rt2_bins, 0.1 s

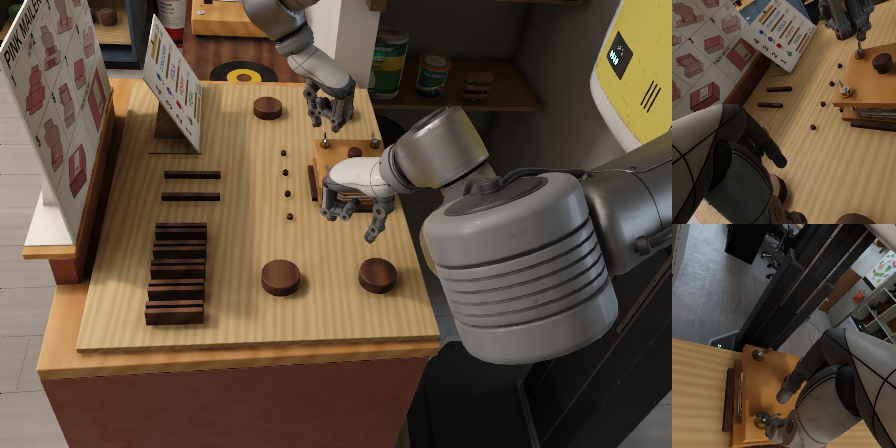R 505 -216 122, -1 1 -100, -92 39 1, 8, tips 16 33 135, 17 68 135, 7 47 80, -11 44 71. L 472 47 126, 0 0 -100, -83 55 0, 33, tips 13 -17 135, 16 -84 135, 7 -47 80, -11 -44 71. Base. Camera 581 687 735, -10 -72 -69, -99 3 11

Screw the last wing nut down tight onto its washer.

0 128 128 120 128 128 133 234 128 128 128 128 128 128 128 128 128 128 128 128 128 128 128 128 128 128 176 128 128 128 128 128 128 128 128 128 128 128 128 128 128 128
